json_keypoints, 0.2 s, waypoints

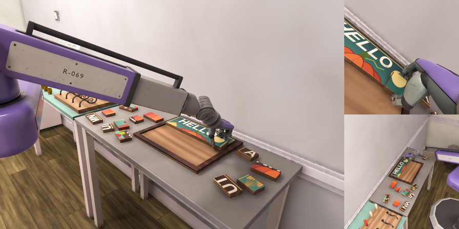R 754 99 764, 13 4 -99, 92 36 13, 46, tips 15 15 122, 24 76 123, 6 76 123, -8 28 65, -17 31 57. Base. Camera 230 -632 1258, 36 84 -40, 92 -39 2
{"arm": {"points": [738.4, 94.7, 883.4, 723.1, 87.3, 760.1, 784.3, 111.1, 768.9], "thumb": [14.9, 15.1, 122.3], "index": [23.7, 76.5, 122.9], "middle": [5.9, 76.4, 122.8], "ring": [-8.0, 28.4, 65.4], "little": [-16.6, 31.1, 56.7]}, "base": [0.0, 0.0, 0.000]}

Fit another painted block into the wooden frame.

{"arm": {"points": [730.0, 91.1, 880.0, 724.4, 86.8, 755.8, 783.8, 110.0, 769.5], "thumb": [14.9, 14.1, 122.3], "index": [23.7, 77.5, 122.9], "middle": [5.9, 77.4, 122.8], "ring": [-8.0, 27.3, 65.4], "little": [-16.2, 31.1, 57.4]}, "base": [0.0, 0.1, 0.000]}
